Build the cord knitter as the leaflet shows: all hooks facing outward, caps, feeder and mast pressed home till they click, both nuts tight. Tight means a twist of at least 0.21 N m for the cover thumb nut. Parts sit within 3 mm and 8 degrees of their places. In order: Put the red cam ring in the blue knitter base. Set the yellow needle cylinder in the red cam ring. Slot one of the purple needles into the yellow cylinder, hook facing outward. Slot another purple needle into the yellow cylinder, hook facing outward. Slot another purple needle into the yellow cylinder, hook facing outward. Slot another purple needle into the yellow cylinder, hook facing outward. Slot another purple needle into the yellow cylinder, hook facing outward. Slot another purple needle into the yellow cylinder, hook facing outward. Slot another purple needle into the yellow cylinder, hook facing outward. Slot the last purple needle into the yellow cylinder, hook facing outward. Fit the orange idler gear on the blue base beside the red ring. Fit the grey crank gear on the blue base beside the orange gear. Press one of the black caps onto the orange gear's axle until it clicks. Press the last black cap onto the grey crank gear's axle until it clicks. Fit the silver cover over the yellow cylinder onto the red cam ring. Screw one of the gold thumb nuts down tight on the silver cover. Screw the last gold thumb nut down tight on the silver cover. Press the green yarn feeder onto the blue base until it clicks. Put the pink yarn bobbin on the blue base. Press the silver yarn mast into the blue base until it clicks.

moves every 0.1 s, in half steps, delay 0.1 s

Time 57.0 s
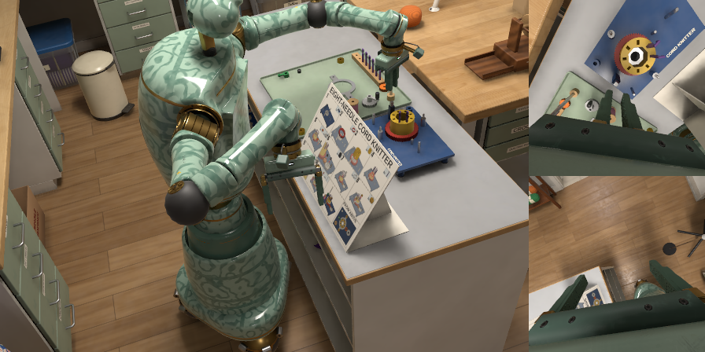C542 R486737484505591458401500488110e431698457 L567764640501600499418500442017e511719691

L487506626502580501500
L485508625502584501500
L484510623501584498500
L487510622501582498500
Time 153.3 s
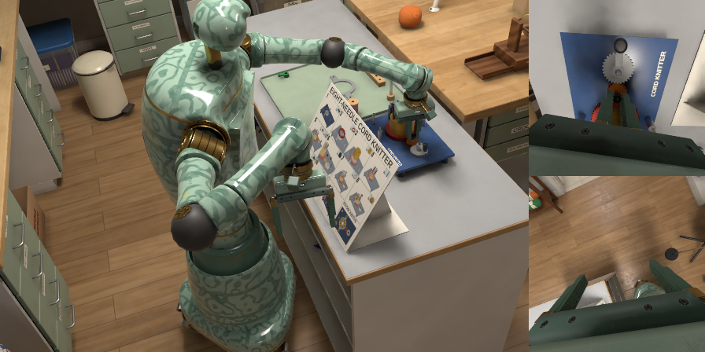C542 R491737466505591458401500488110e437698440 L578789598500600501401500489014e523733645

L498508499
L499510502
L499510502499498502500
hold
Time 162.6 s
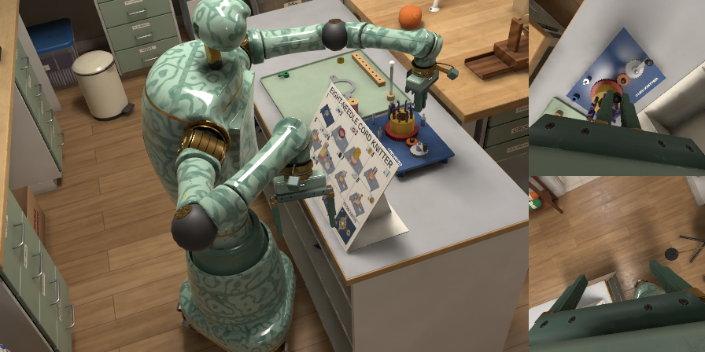C542 R491737466505590458401500488110e437698440 L583767596498600500434499425014e526719637

L489564459501494498500
L491558479499496497500
L495544493
L498530499
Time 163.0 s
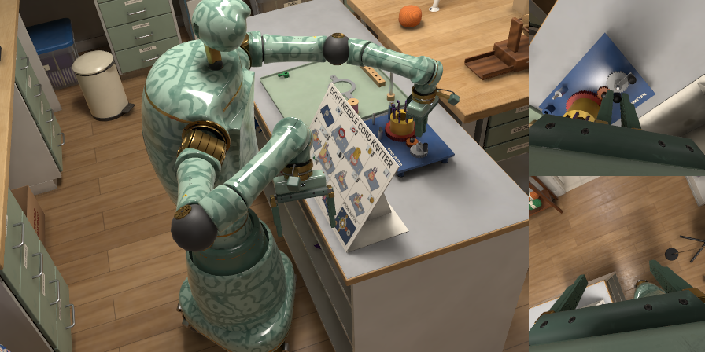C542 R491737466505591458401500488110e437698440 L581780588499600501438500422014e525725633

L499516502
hold
hold
hold
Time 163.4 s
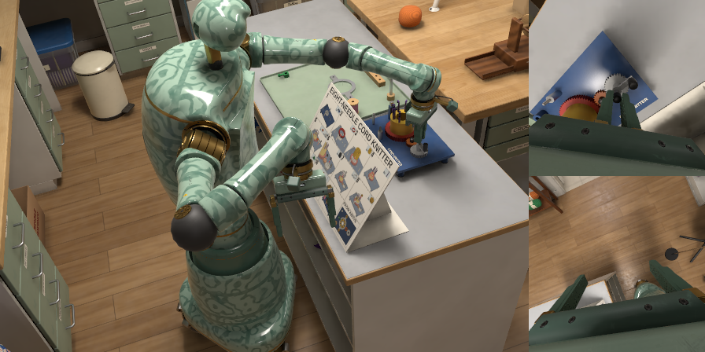C542 R491737466505591458401500488110e436698440 L581783588500600500438500422014e525726634

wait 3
L500506500
L500512500502500501500
L497512501
L497510501
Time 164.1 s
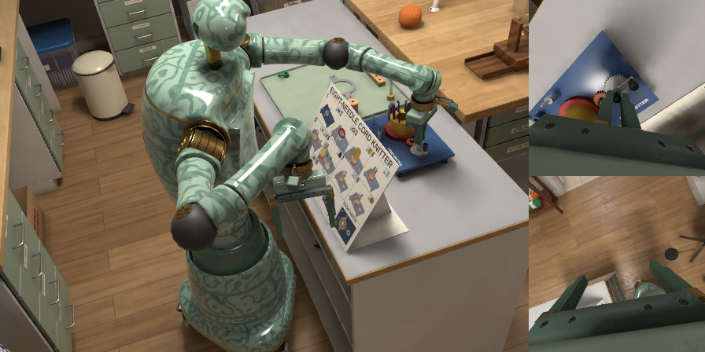C542 R491737466505591458401500488110e437698440 L581785588499600501438500422014e525727633

L500506500
hold
hold
hold
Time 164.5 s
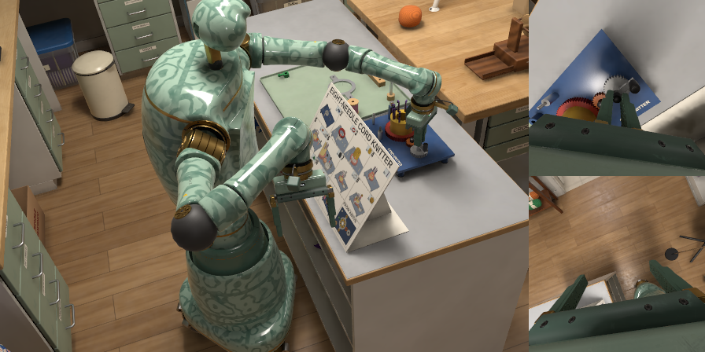C542 R491737466505591458401500488110e437698440 L581786588499600501438500422014e525728632

L499504502
L499512502
L500516500
L500520500
L499520502
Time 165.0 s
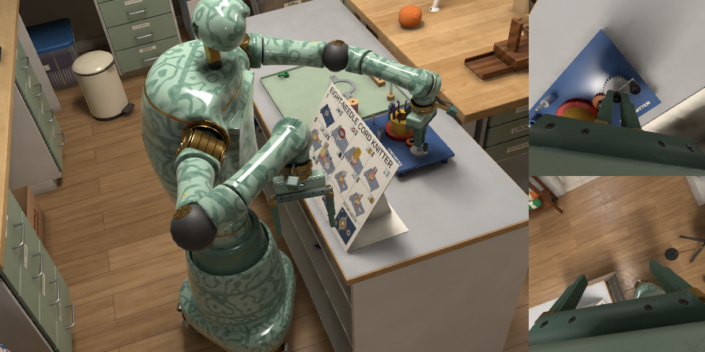C542 R491736466505591458401500488110e437698440 L581787588500600501437501422014e525728632

hold
hold
hold
L499506502
L499496502
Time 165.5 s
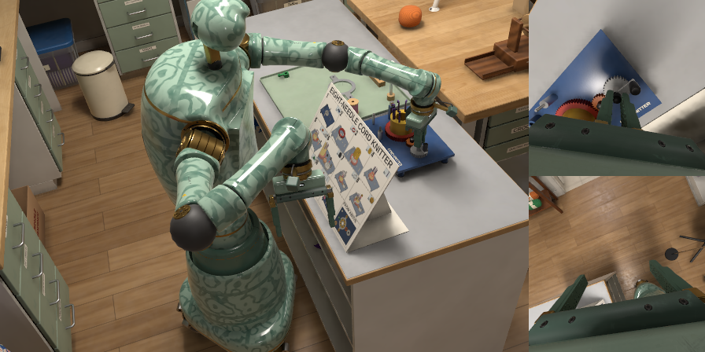C542 R491737466505591458401500488110e436698440 L581788588500600501437501422014e525729632

hold
L497494501
hold
hold
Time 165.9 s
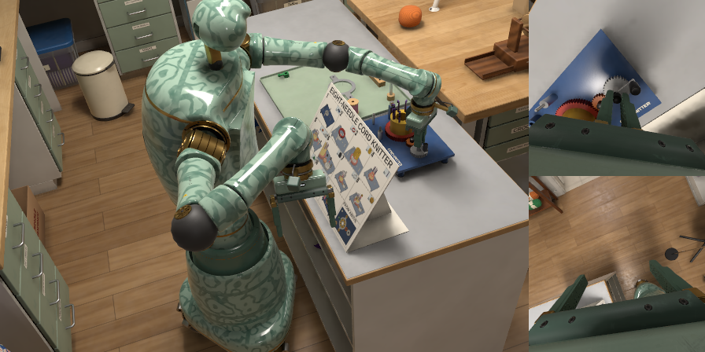C542 R491736466505591458401500488110e436698440 L581787588499600501438500422014e525728632

hold
L499486502
L497474501
L497478501
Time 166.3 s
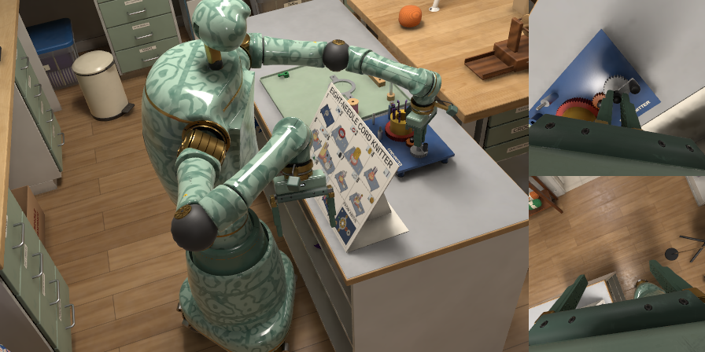C542 R491737466505591458401500488110e437698440 L581785588499600501438500422014e525727633

hold
hold
L500500500
hold
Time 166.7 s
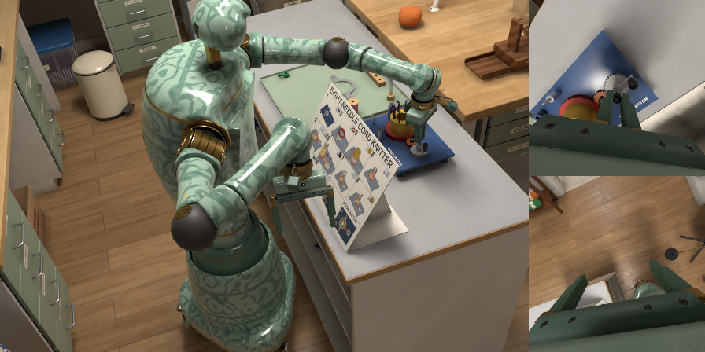C542 R491737466505591458401500488110e437698440 L581783588499600501438500422014e525727633

hold
hold
L500506500
L499512502
L497512501
